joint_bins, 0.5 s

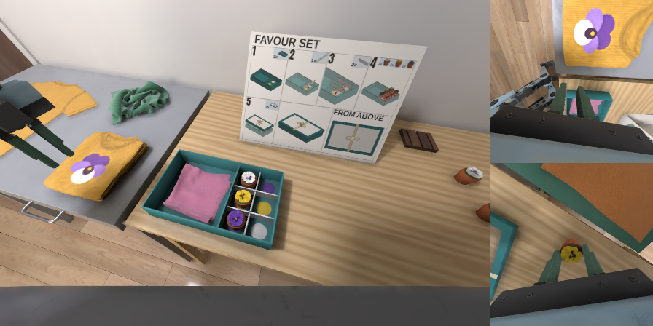R joints 117 133 -90 135 90 -83 -27, 185 -534 58, 2 0 -100, -49 87 0, 40. L joints 121 73 -70 113 107 -104 -71, 428 357 171, -7 -15 -99, 90 -43 0, 20. Torso joints 322. Base. Head 0 53. Camera 215 0 434, 60 0 -80, 0 -100 0

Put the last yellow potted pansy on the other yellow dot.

125 89 174 129 155 98 171 70 128 128 128 128 128 128 128 46 128 128 128 128 128 128
